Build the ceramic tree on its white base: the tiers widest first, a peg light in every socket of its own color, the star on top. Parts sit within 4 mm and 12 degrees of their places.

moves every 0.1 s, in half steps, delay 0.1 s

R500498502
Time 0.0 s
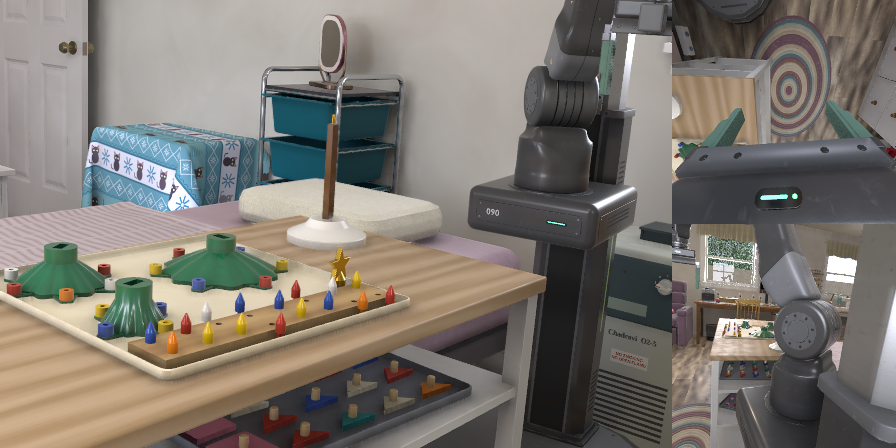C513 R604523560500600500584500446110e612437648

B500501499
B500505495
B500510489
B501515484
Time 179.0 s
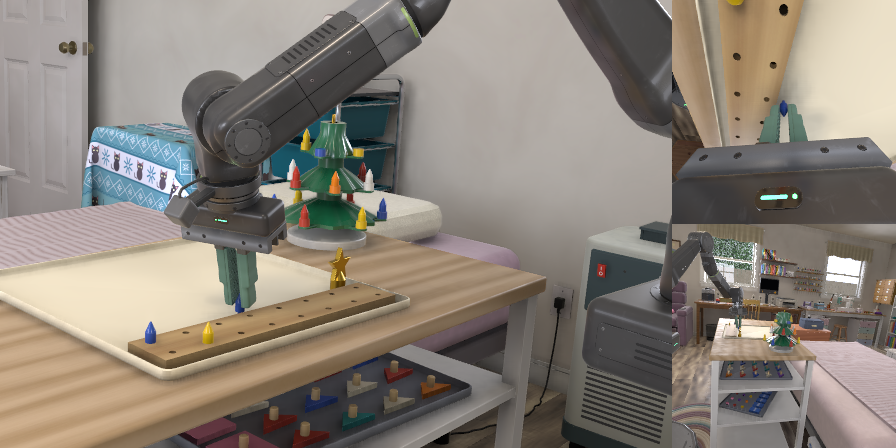C513 R473585502510597523409500540010e535466489

hold
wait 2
R502484500
R503462505
R507440524
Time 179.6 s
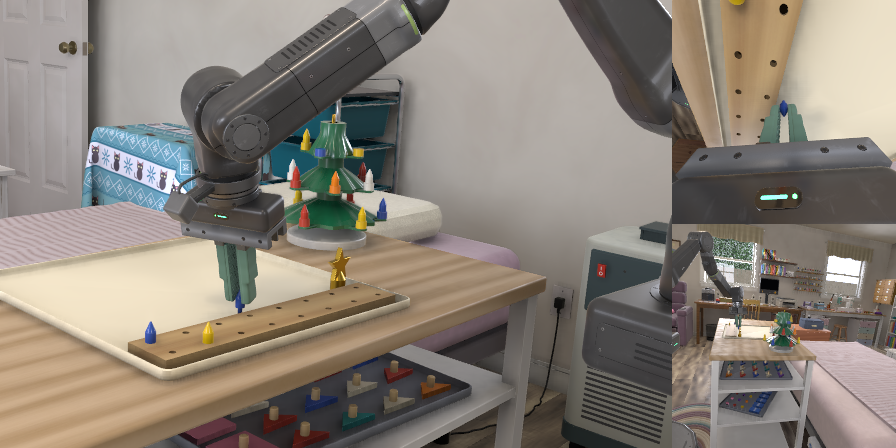C513 R473582502510597523408500540010e535466489

R512430546
R515432567
R518442582
R520452591
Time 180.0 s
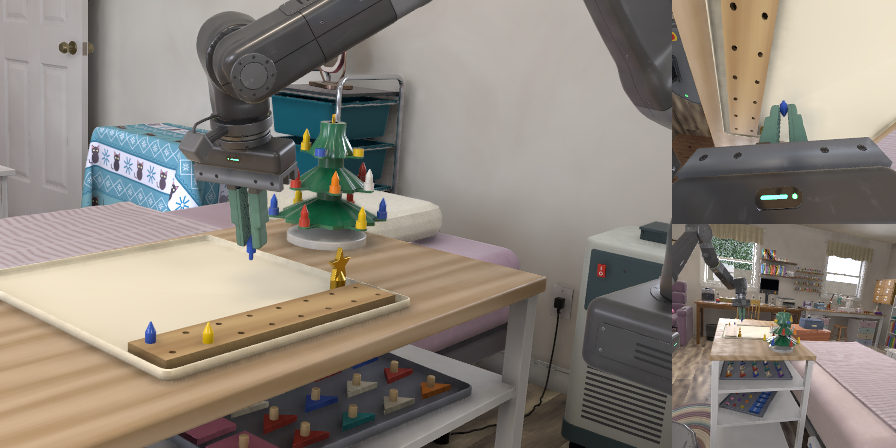C513 R475568514510597523409500540010e542457496

R522458593
R521462595
R521464597
R521464597
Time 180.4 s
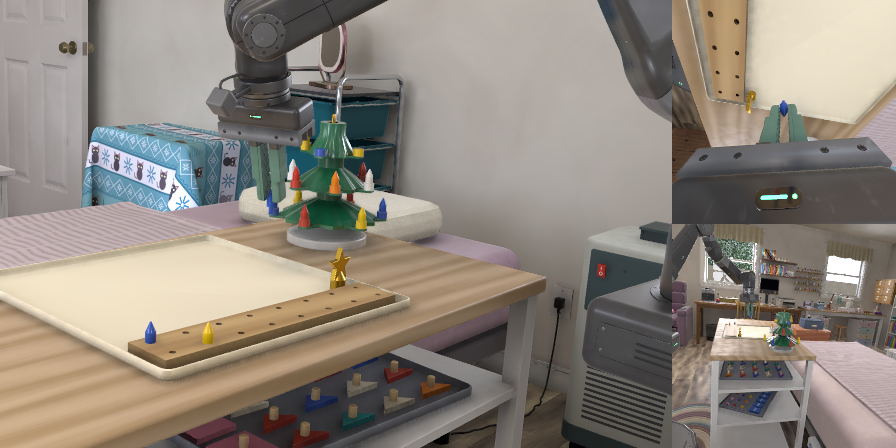C513 R479559535510597522408500540010e548451506

R521466595
R521466595
R521466595
R521466595
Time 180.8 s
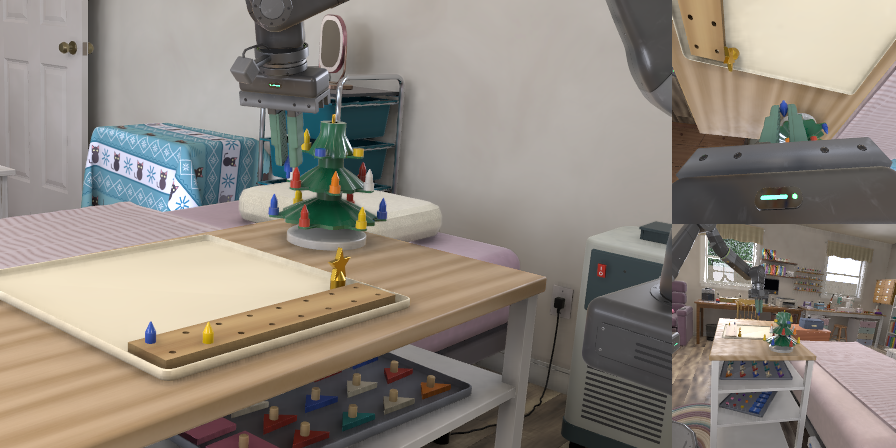C513 R483551557510597522408500540010e552447517

R523468598
R525470598
R525474598
R525482596
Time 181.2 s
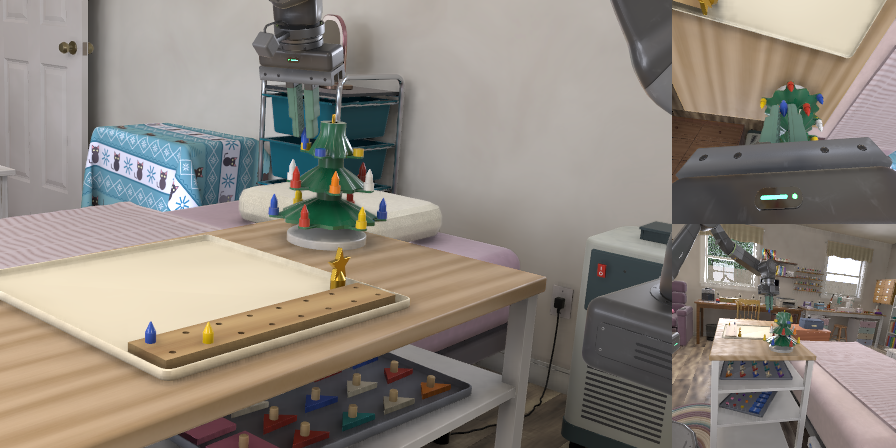C513 R488544578510597522409500540010e555446526

R527492590
R523502569
R516510545
R510508521
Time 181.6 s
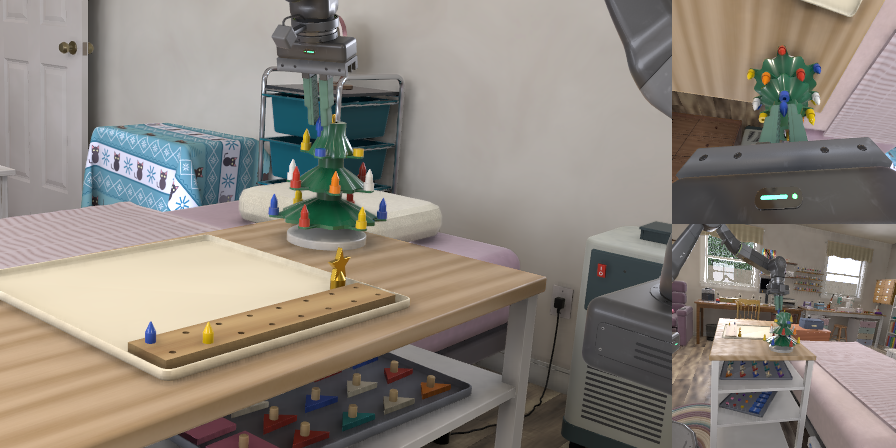C513 R493542596510597522409500540010e556448535

hold
R502500498
hold
hold
hold
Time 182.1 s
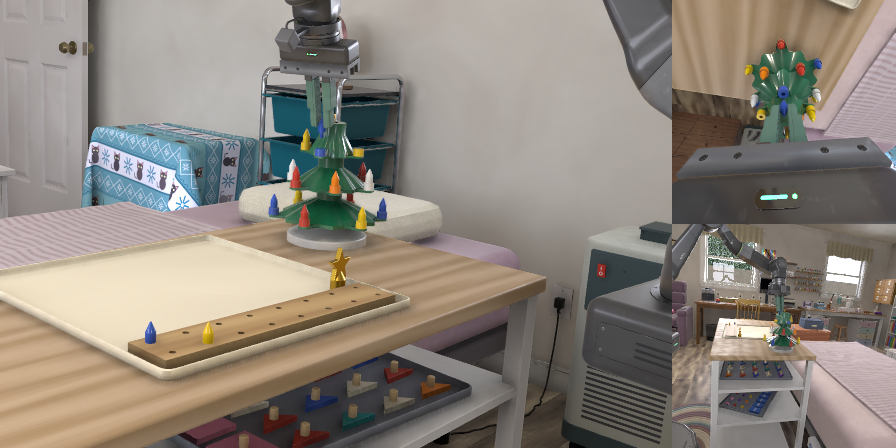C513 R493543598510597523409500540010e556448536

hold
R502502498
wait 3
R500512498
R501524496
R503522497
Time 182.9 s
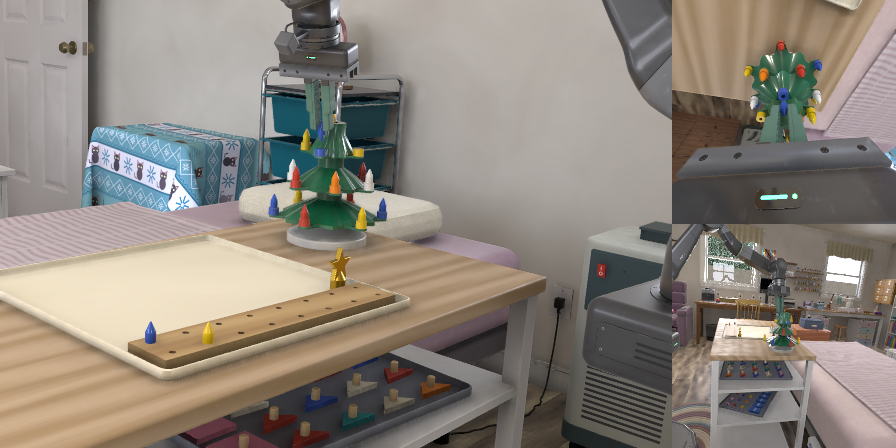C513 R493545597510597523409500540010e556449536

R502510498
R502506500
hold
R502504500
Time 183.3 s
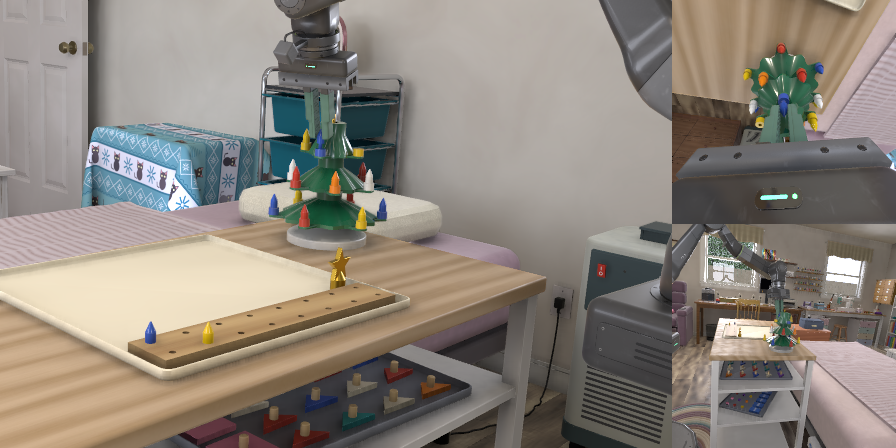C513 R493547597510597523409500540010e555450537

R502506498
R502508498
R502508498
R502506498
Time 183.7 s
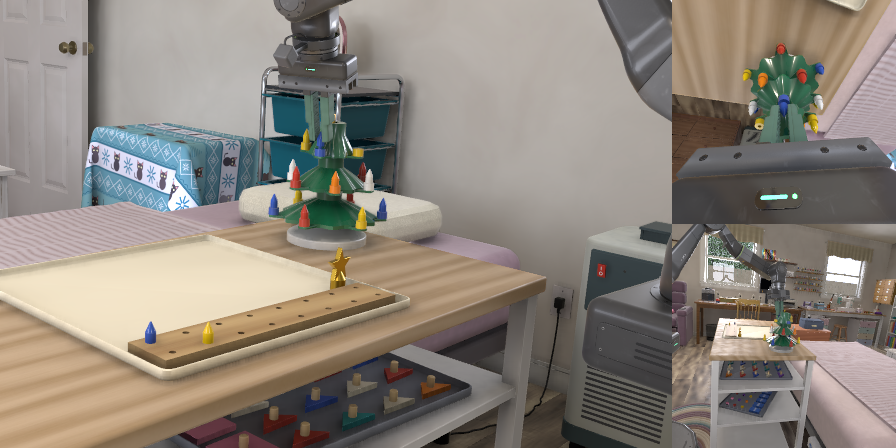C513 R493549597510597523409500540010e554450537

R502506498
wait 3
R502500498500500500512
hold
hold
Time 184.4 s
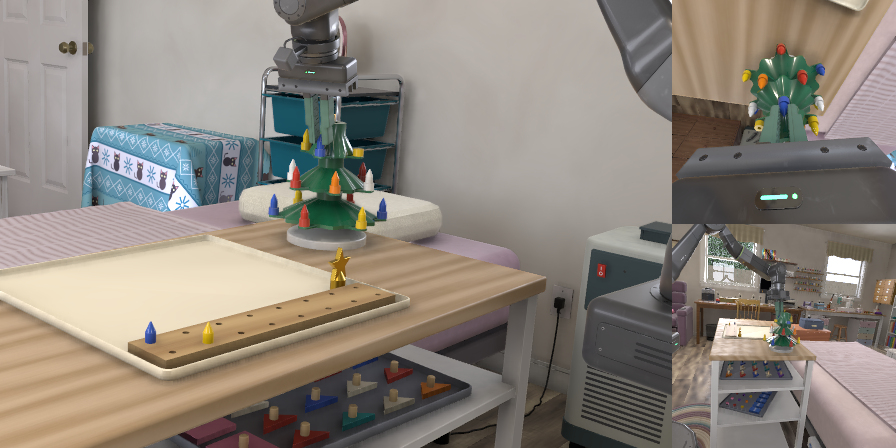C513 R493549597510597523408500540010e554450537

hold
hold
hold
R499494494
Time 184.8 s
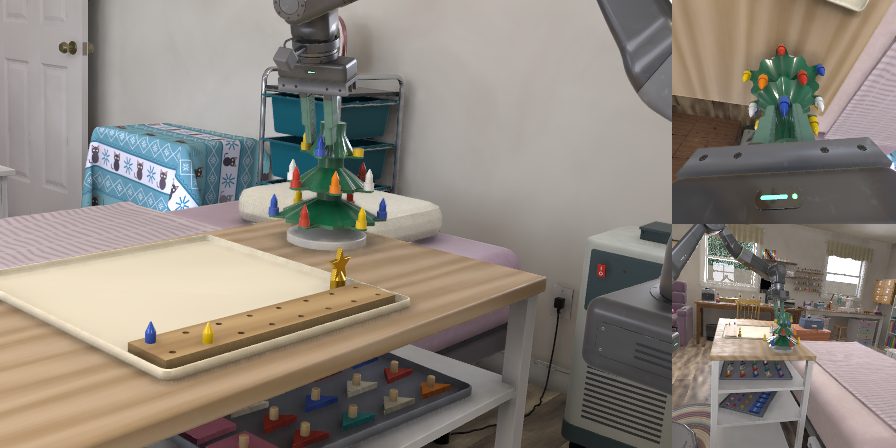C513 R493549597510597523408500540022e554450537

R496482483
R490474461500494500500
R484476437500486500500
R478486417500478500500
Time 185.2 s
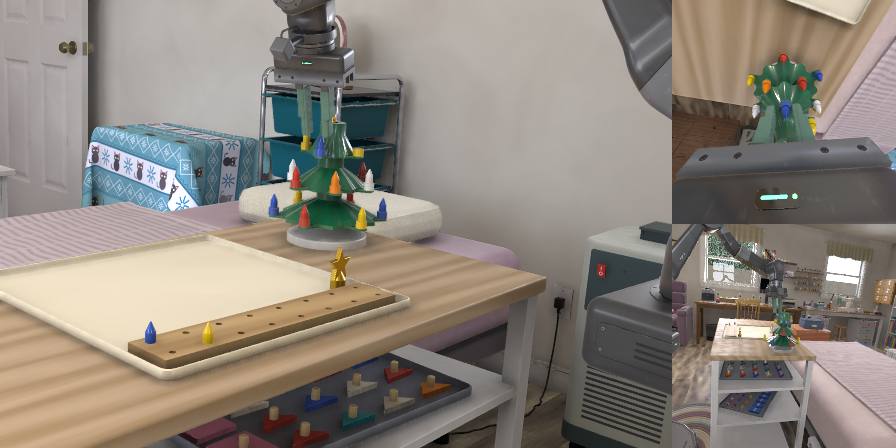C513 R491545591509597523407500537022e555449534

R477500404500470500500
R478510399500466502500
R480518399498464502500
R481522401498464500500
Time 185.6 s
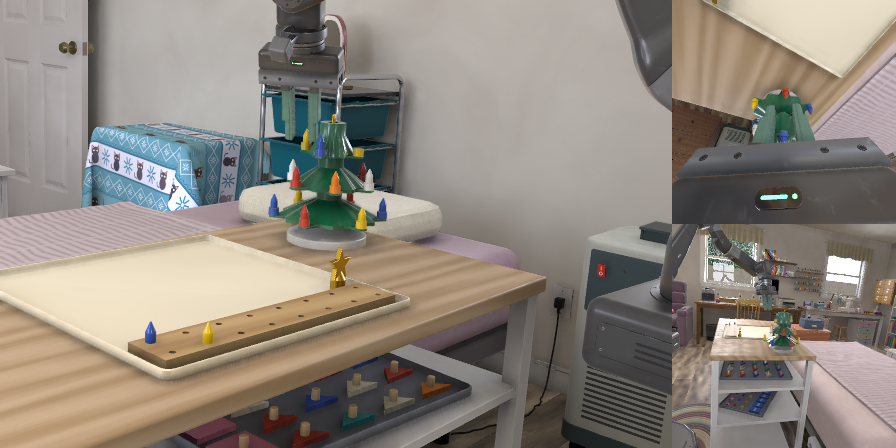C513 R486546569504597525401500515022e557445524

R483526402500464500500
R483528402500464500500
R483526404500464500500
R482526406498464500500
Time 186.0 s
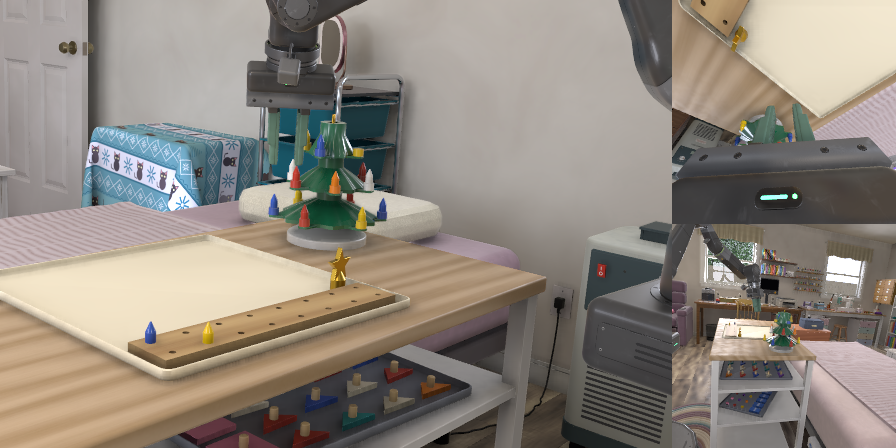C513 R481551548497597525401500487022e557444514

R483528404498464502500
R483528404500462502500
R483526404500462500500
R483526404498464500500
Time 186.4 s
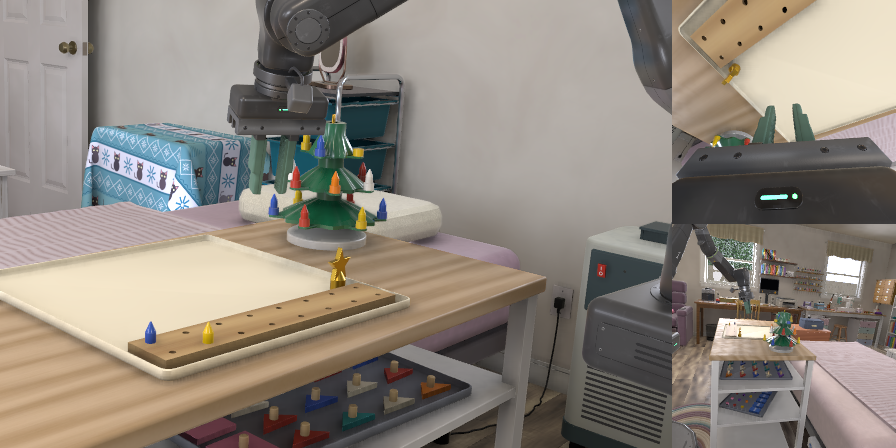C513 R477557526490597523409500459022e556445505

R481528403498464502500
R483528404500464500500
R483528402500464500500
R483528402498464500500
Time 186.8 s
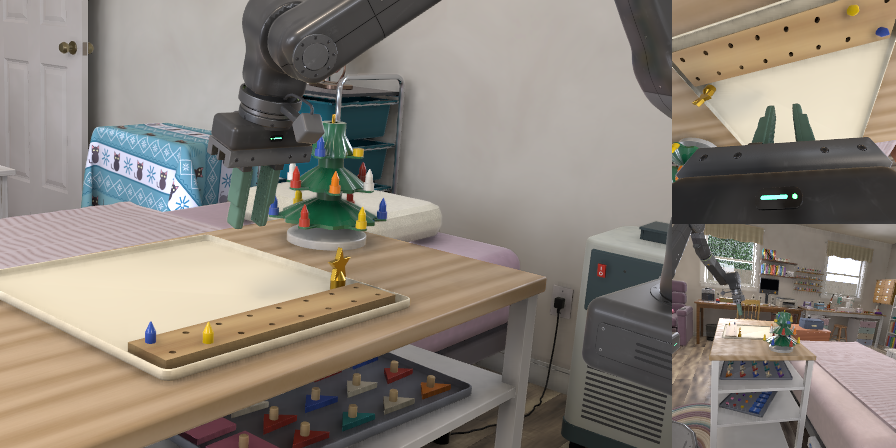C513 R473563504484597520424501435022e553448495

R483532404498464502500
R482536406500464502500
R484540408500464500500
R489542424498472500500
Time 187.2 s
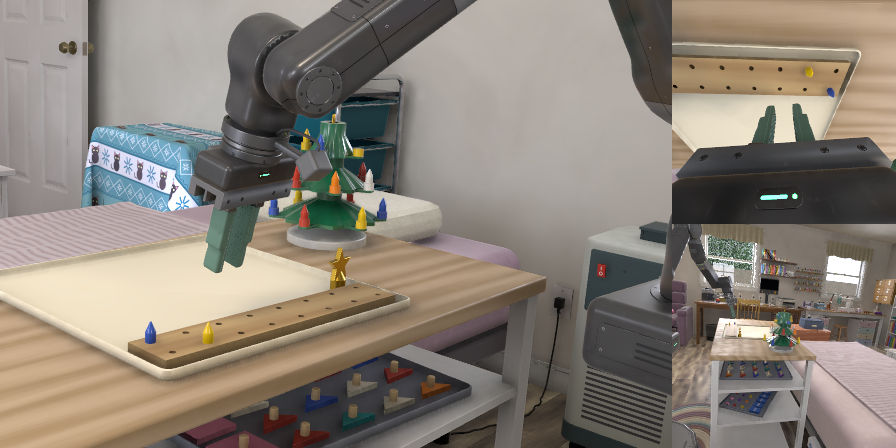C513 R468571483479597514445501417022e550453485

R493540451498482502500
R497528477500490500500
R499512494500496500500
R502502500
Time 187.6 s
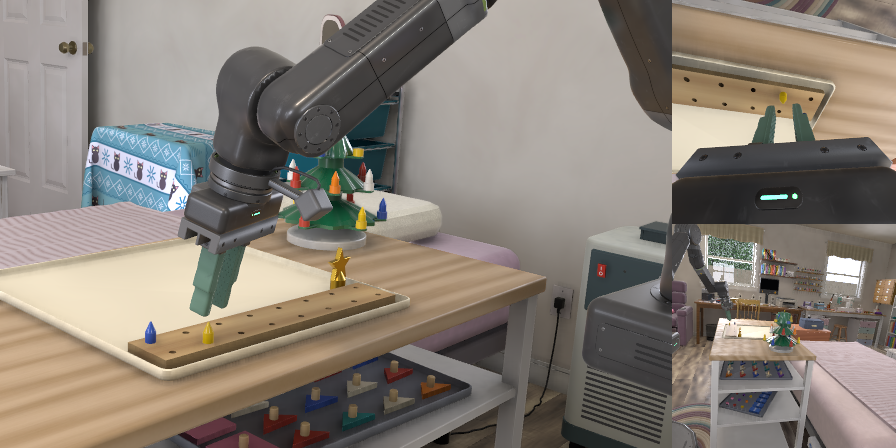C513 R467578473478597512455501410022e546458478

hold
hold
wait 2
R501500504
hold
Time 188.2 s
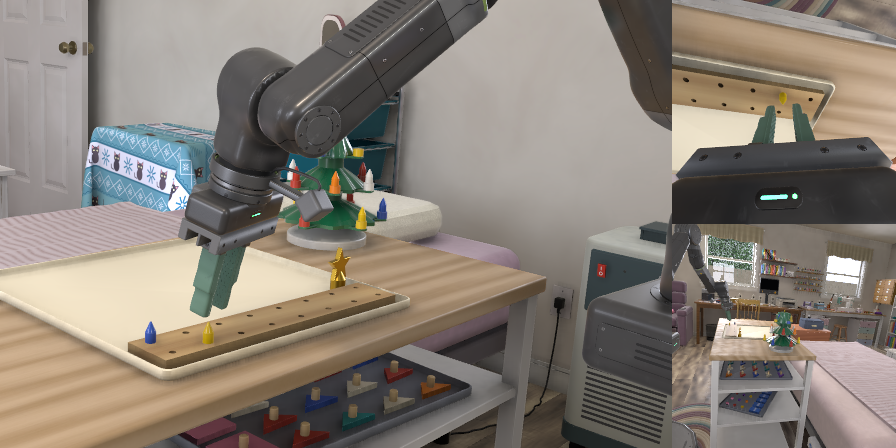C513 R467578473478597511455500410022e546458478

hold
hold
R502512500
R502524500
R502530500
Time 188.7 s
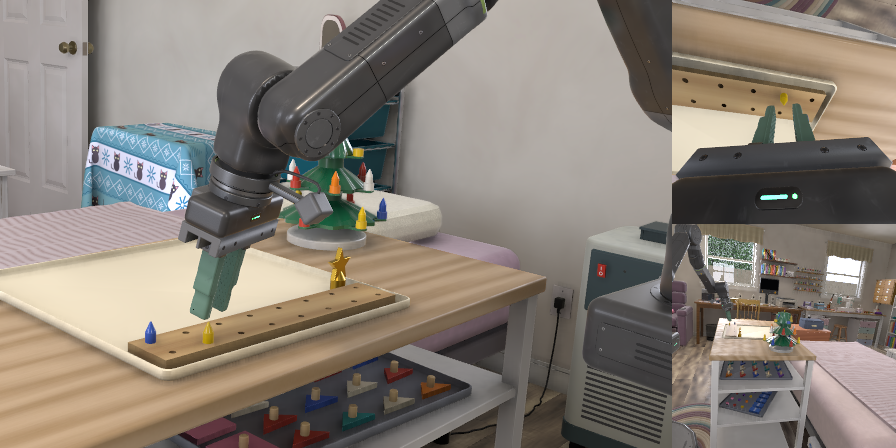C513 R467579473478597511455500411022e546459478

R502528500
R502520500
R502512500500500500486
R502508500
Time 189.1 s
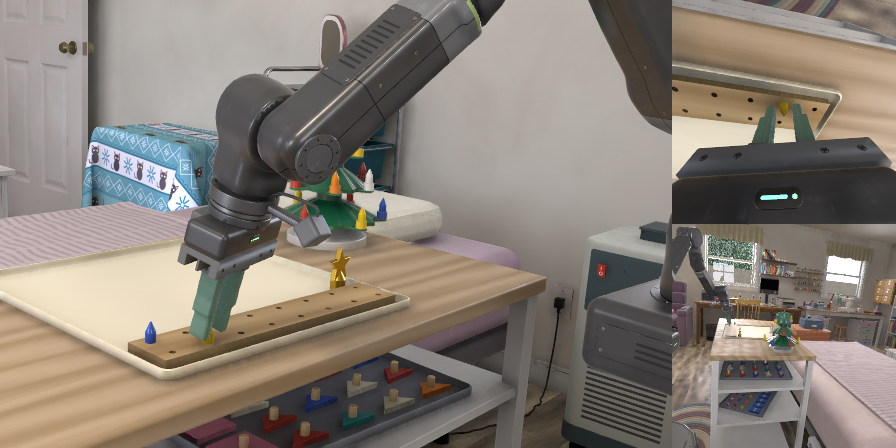C513 R467584473478597511455500411022e543461477

R502506500
hold
hold
hold
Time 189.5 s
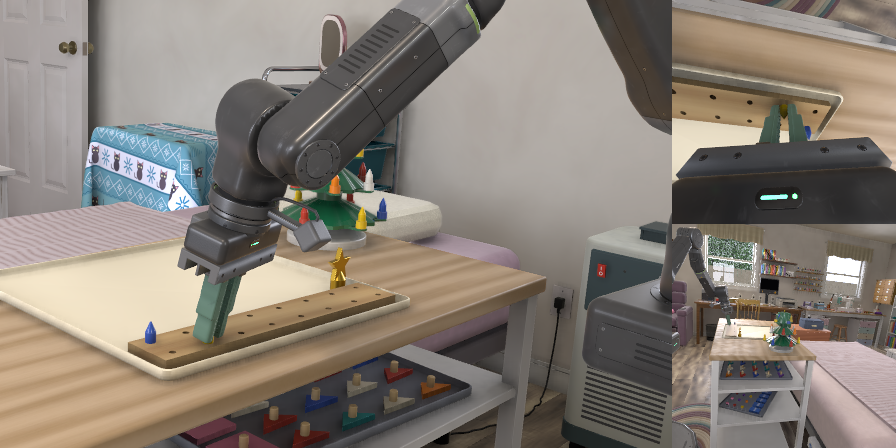C513 R467585473478597511455500411010e543462477

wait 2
R502482502
R503460507
R510440527
R519432550
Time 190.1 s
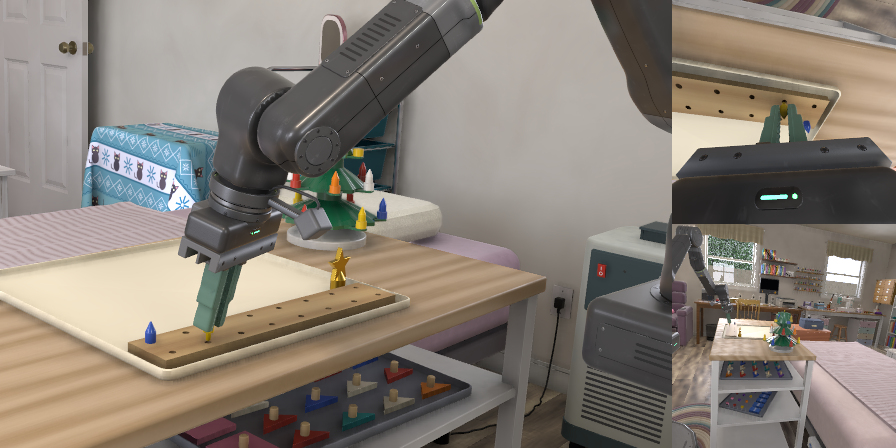C513 R467581474478597511455500411010e545460478

R527438572
R529452587
R532462593
R534468594
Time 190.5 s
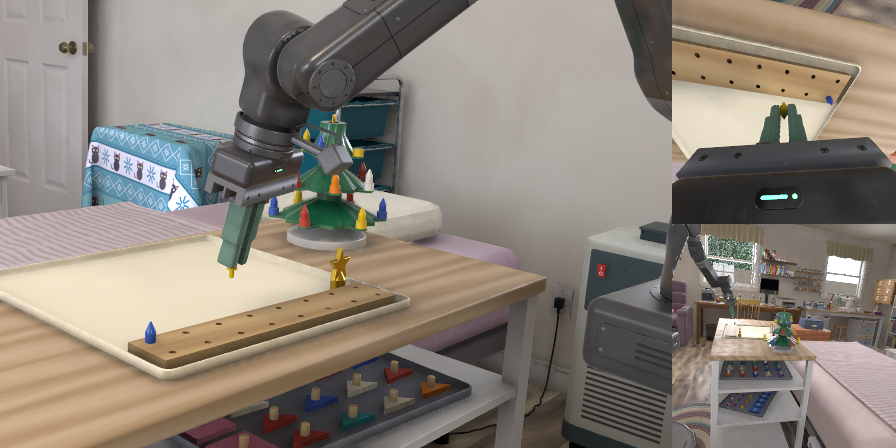C513 R472567489478597511455500410010e553449488

R535472596
R535476598
R535476598
R535476596
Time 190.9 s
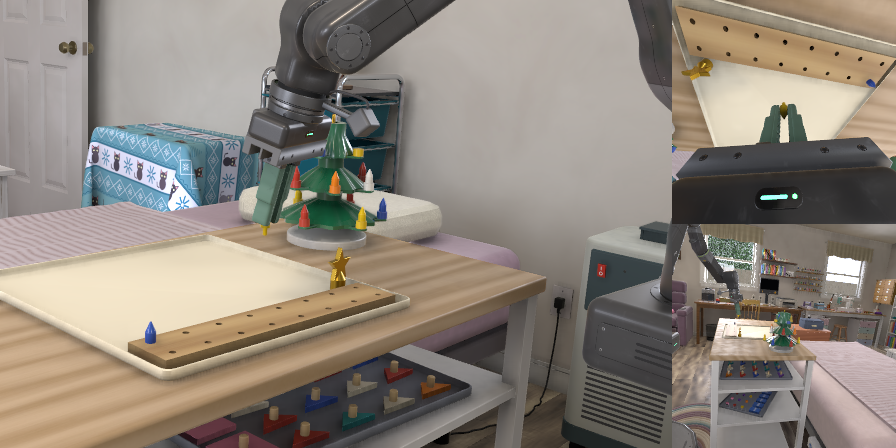C513 R479561510478597511455500410010e560442499

R535476596
R535478598
R535476598
R535476598
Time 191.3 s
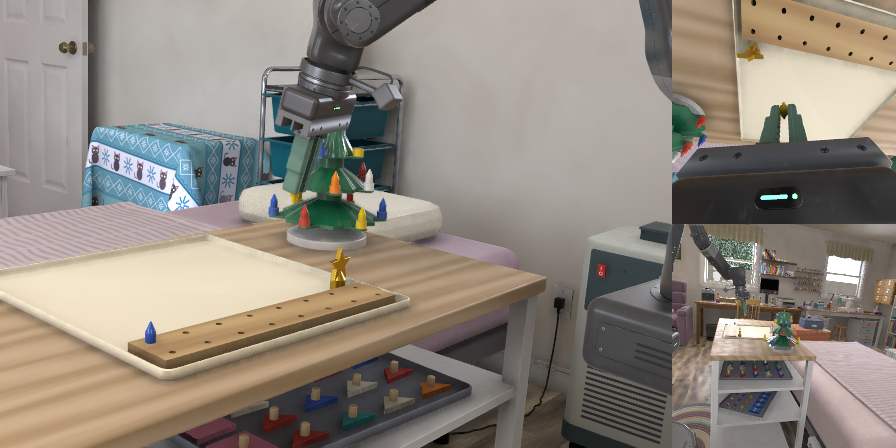C513 R486556529478597511456500410010e567438509

R535476596
R535476596
R535476596
R535476598
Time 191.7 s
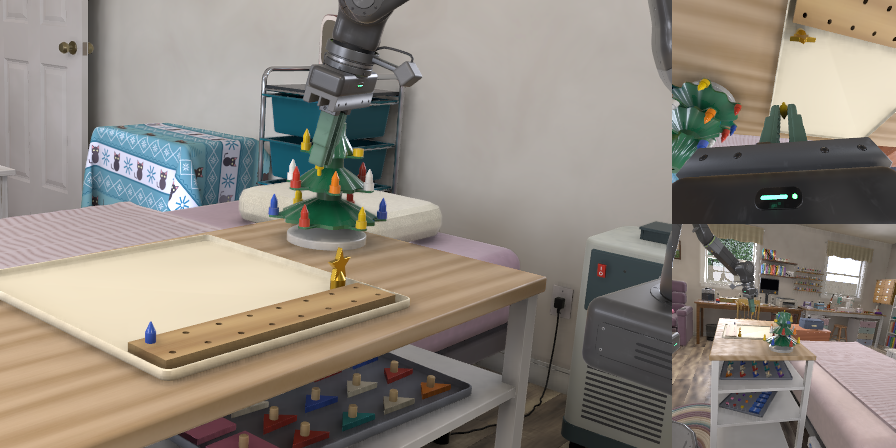C513 R494550553478597511456500410010e573435518

R535476598
R535478596
R533478598
R533482598
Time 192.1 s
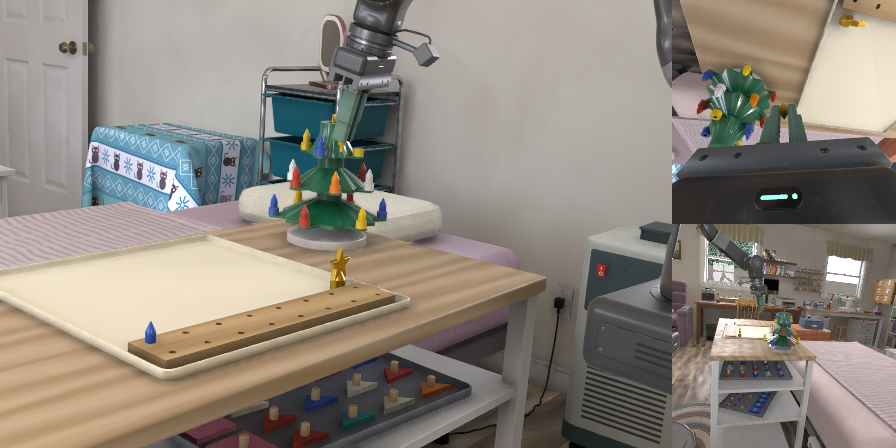C513 R501544575478597511456500410010e577435526

R529488597
R524496592
R513510569
R505518542
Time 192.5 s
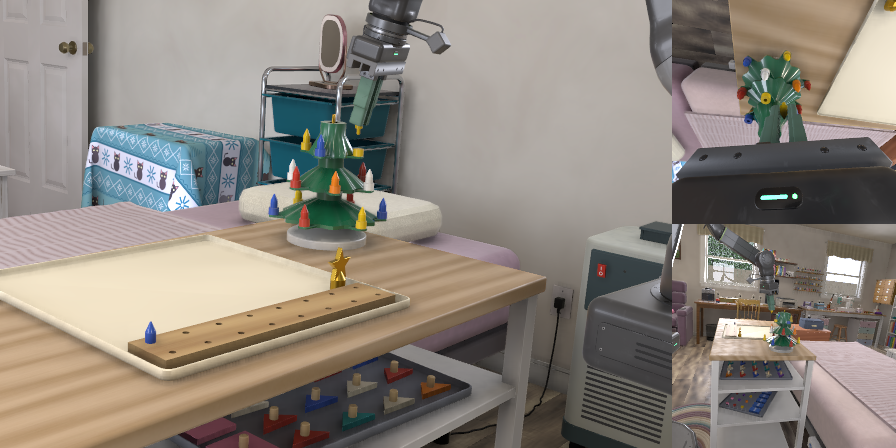C513 R507541597478597511456500410010e577437535

R500514518
hold
R500500498
hold
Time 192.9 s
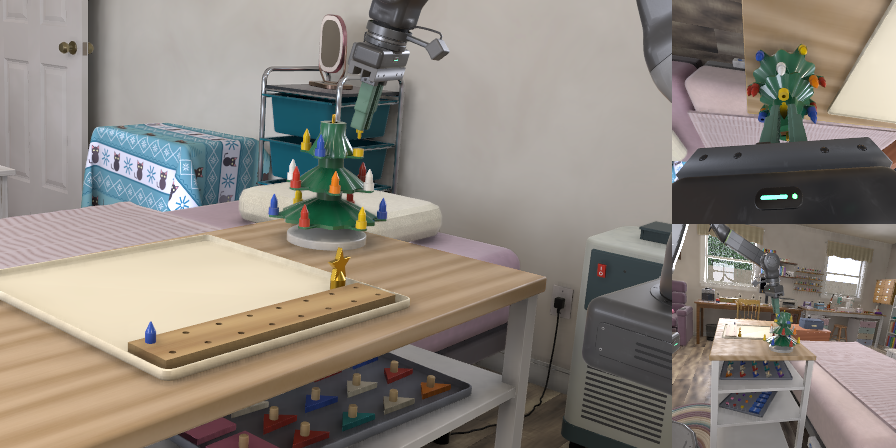C513 R508544603478597511455500410010e575439539

hold
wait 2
R503502497
hold
hold
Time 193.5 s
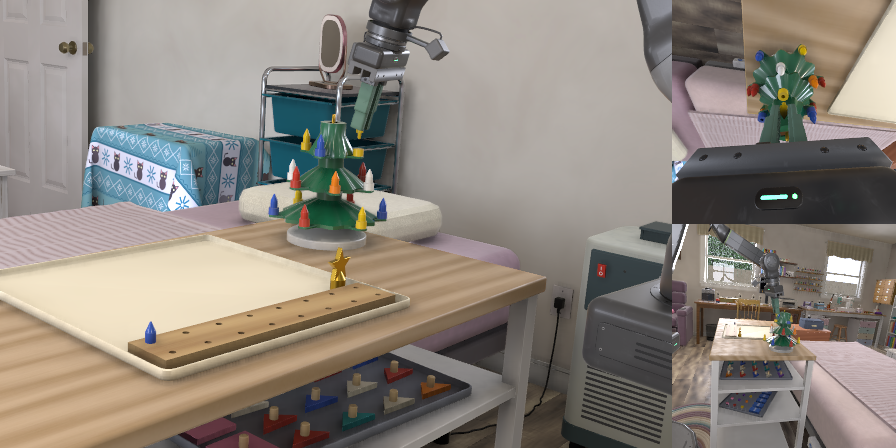C513 R508544602478597511455500411010e575439539

hold
R500514500
R502526500
R502522500
R502510500
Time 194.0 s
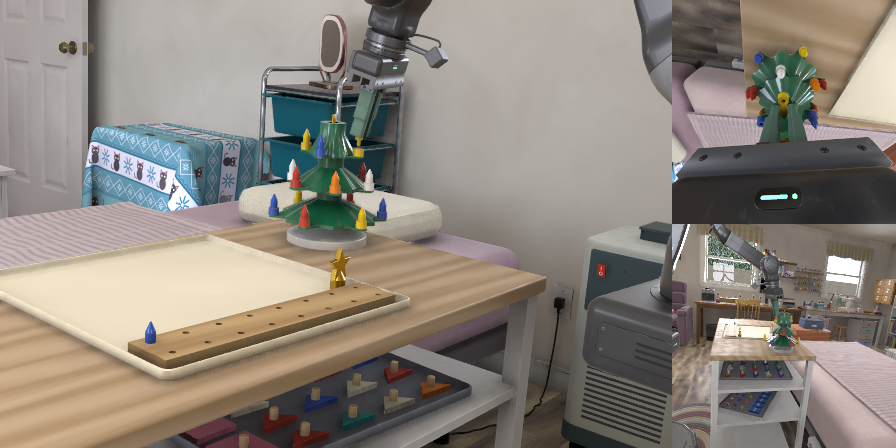C513 R508547603478597511455500411010e573439539

R502506498
R502506498
hold
R500504500
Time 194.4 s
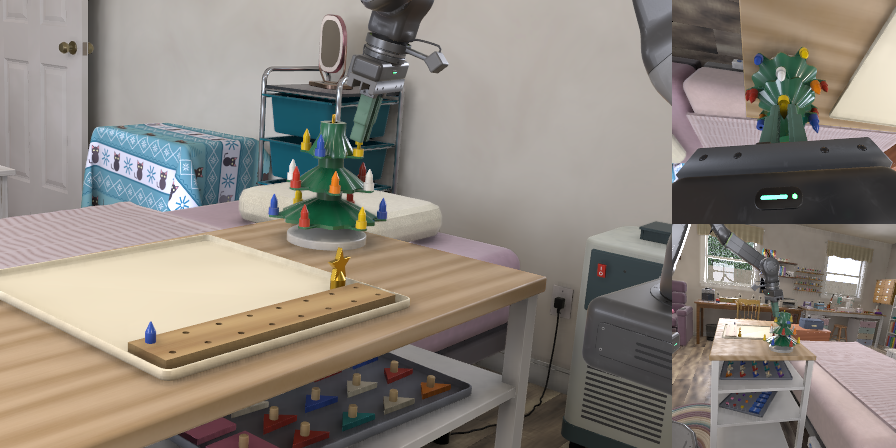C513 R508548603478597511455500411010e573440540

R500506498
R502508498
R502508498
R502506500
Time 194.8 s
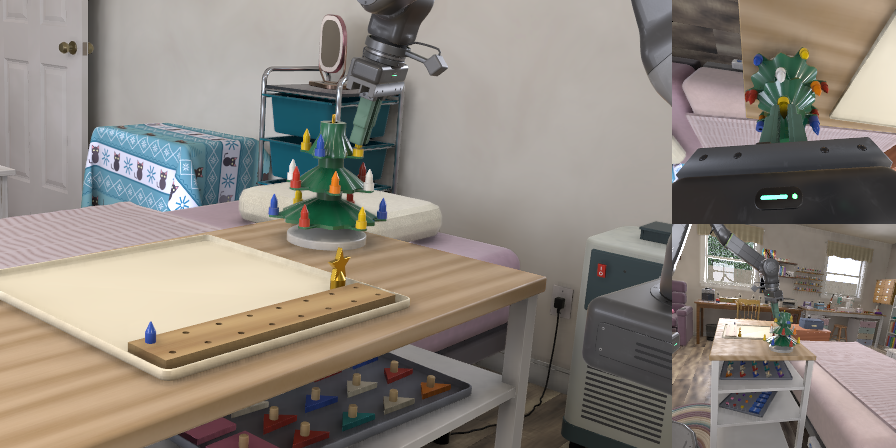C513 R508550603478597511455500411010e572440540

hold
hold
hold
R500502498500500500512
hold
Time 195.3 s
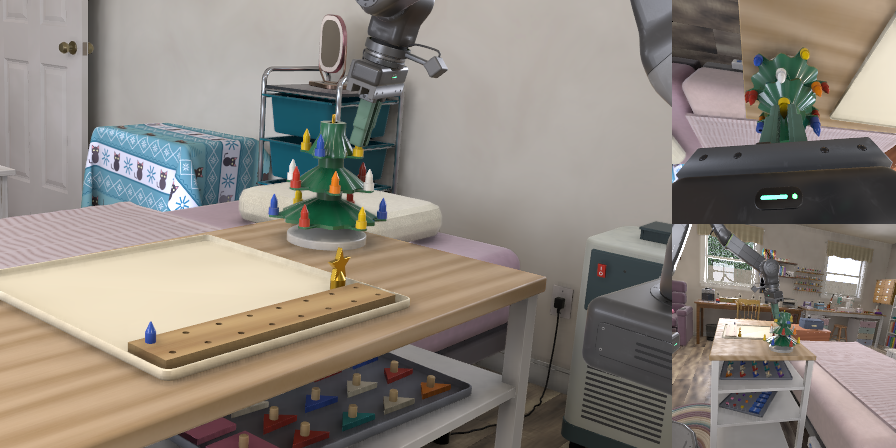C513 R508550603478597511455500411010e572440540

R502500498
hold
R509496496
R521486488
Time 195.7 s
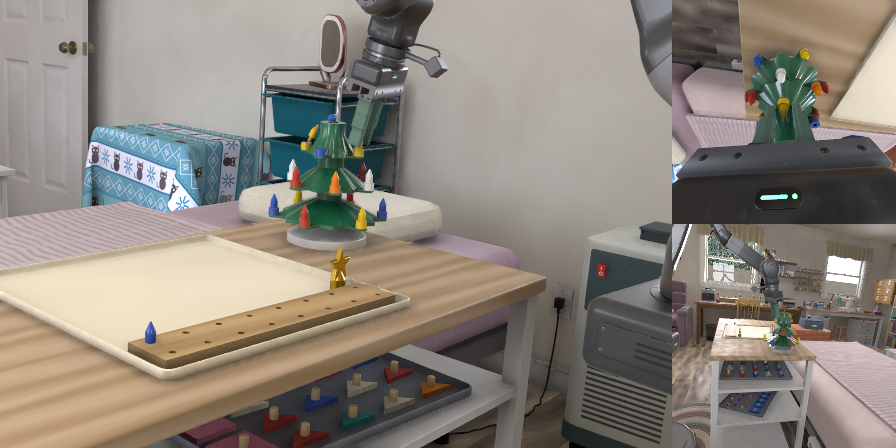C513 R508550603478597511455500411022e572440540

R533476473500498502500
R541468454500494500500
R532472433500486500500
R512482410500476500500
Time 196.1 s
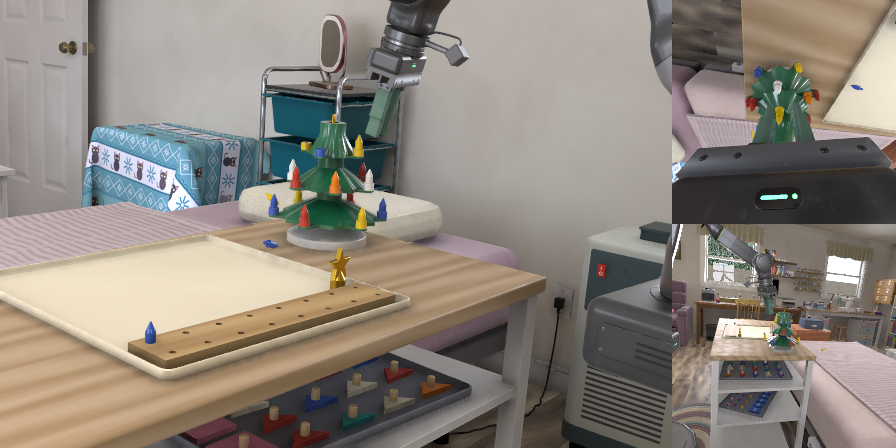C513 R515544595477597511459500409022e579436535

R488496399500470500500
R470508399498466500500
R458518404498466500500
R453522407500466500500
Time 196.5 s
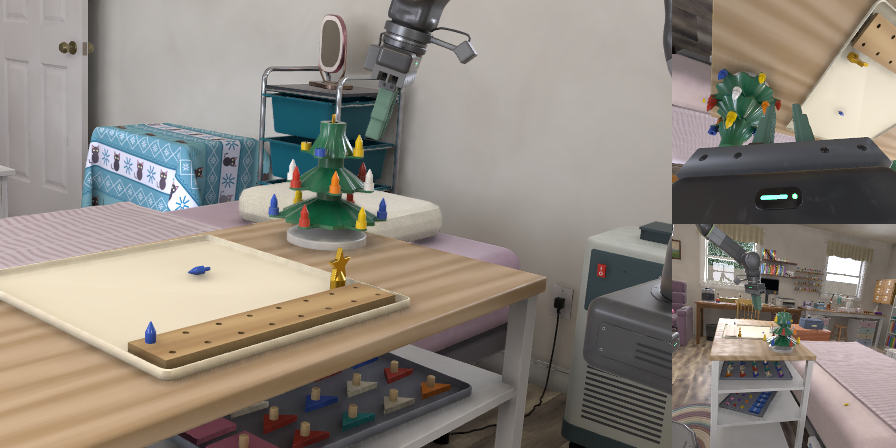C513 R511544574476597505481500402022e584432526

R449524408500466500500
R449524408498468500500
R449526410498468500500
R449526410500466502500
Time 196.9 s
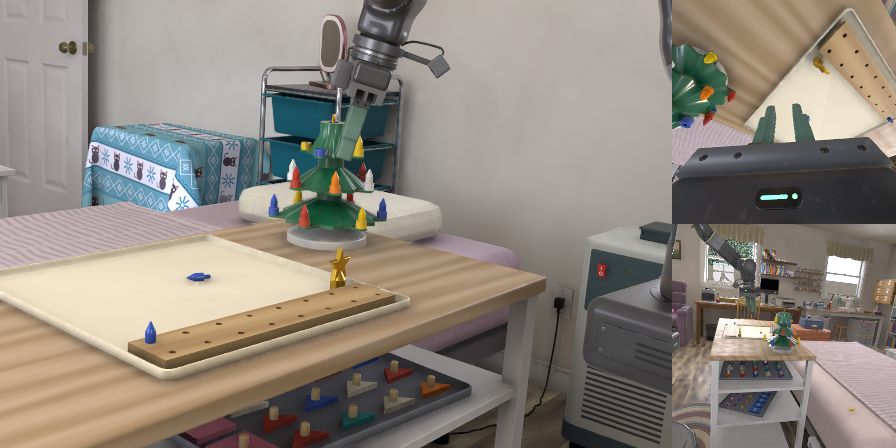C513 R499549553476597499506500400022e578434521

R449526410500466502500
R451524411500466502500
R451524411498466500500
R451524411498468500500
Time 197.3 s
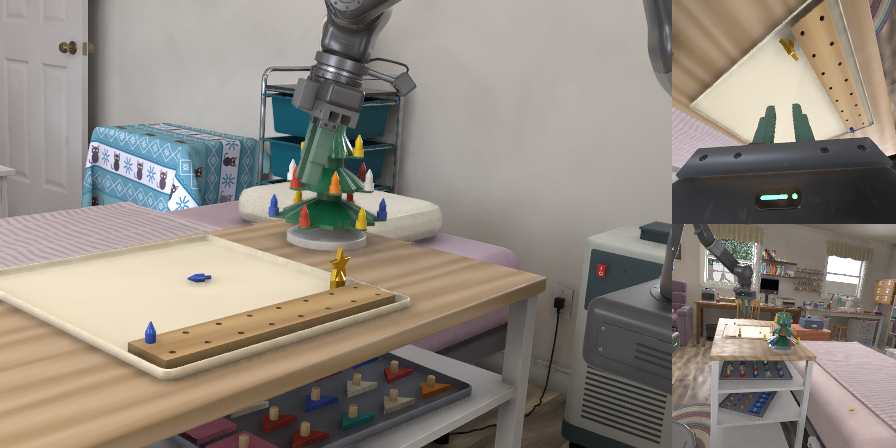C513 R488555533477597493532501405022e569437515

R451524411500468502500
R451524411500466502500
R451524411500466500500
R451524411498468500500
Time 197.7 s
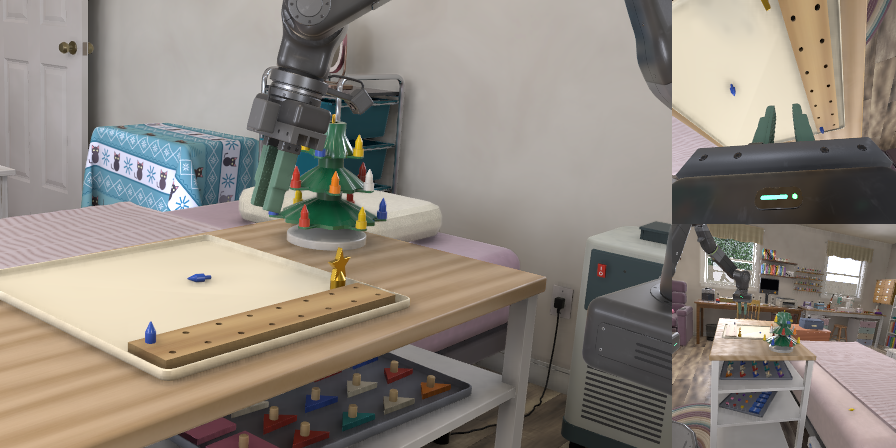C513 R476560513480597487555500416022e559442508

R453524411498468502500
R453526411500466502500
R453526411500468502500
R452528413500468500500
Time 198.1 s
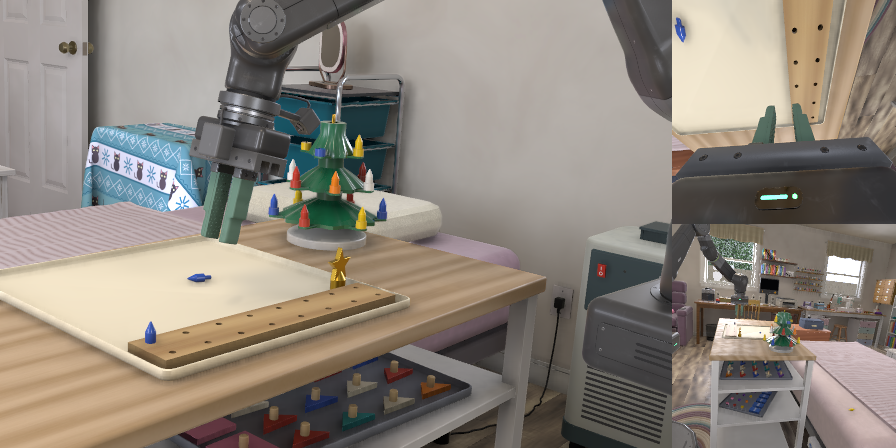C513 R466565495483597483572500431022e549450500

R453532418500468500500
R455538420498470502500
R466540435498476502500
R479538458500484500500
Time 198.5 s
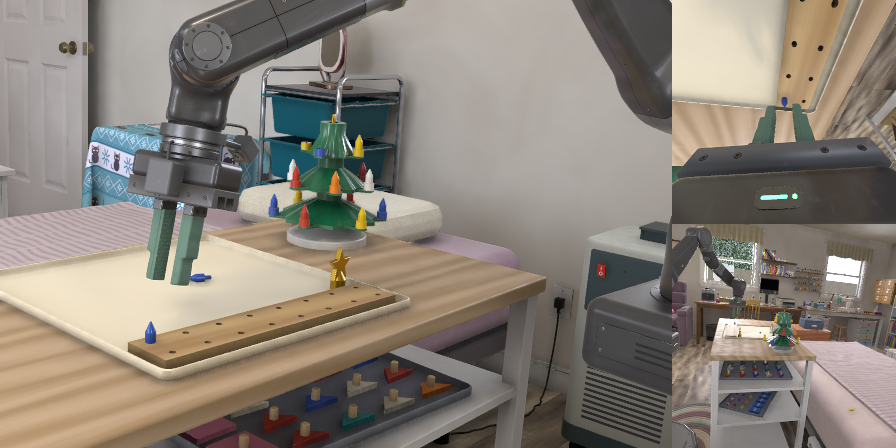C513 R454573475488597478588500452022e539462491

R490526479500492500500
hold
R502502500
hold
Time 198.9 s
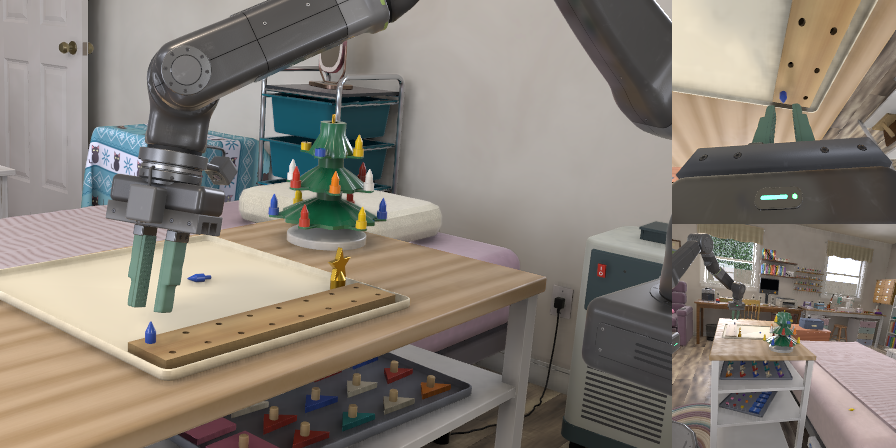C513 R452578470490597478590500457022e534467487

hold
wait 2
R503500503
hold
hold
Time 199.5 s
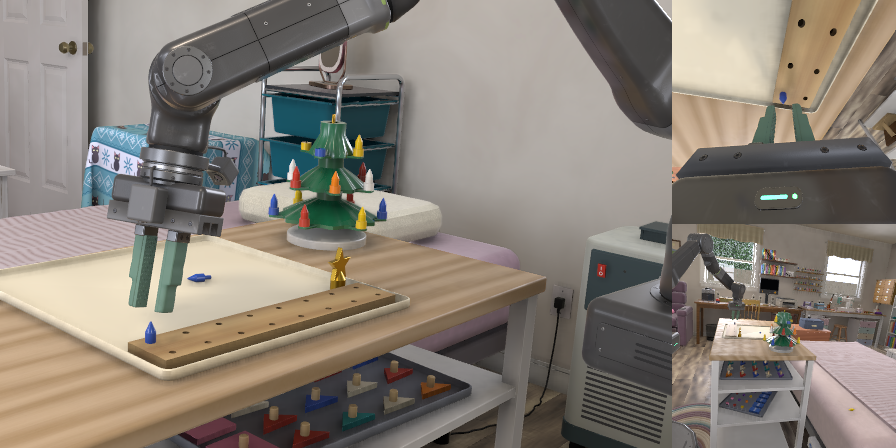C513 R452578471490597478590500457022e534467487

R502500500
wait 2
R502498500500506500500
R500496500500514502500
R500496500500522502500
R502498500500530500500
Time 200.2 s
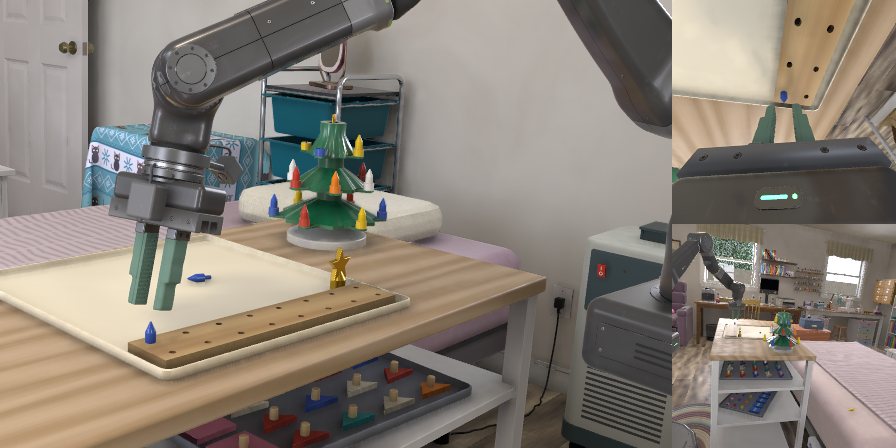C513 R452577471487597479587500450022e535467487

R502500500500536500500
R500500500500536500500
R502500498500536500500
R500500500500536500500
